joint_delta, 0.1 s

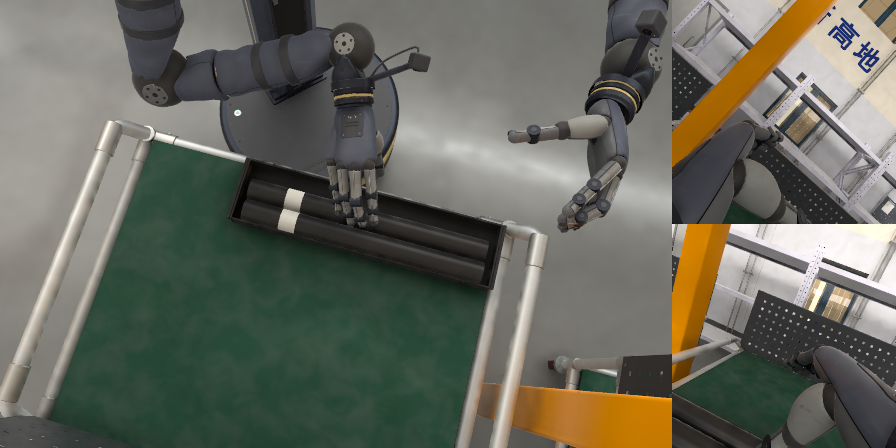R joints 15 20 -56 118 -47 -94 90, 495 -120 983, 59 -8 -80, 63 -57 53, 96, tips 15 -12 123, 21 104 125, 4 106 125, -13 107 122, -28 104 102. L joints 61 38 -70 84 9 23 138, 623 18 1209, -13 -99 2, -95 12 -27, 96, tips 15 12 123, 21 -106 124, 4 -106 125, -13 -107 122, -28 -104 102. Torso joints 802. Camera 699 -303 1865, -21 12 -97, 49 87 0

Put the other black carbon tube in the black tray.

R501498501505499496494500t500500500i500502500m500500501r500500500l500500500
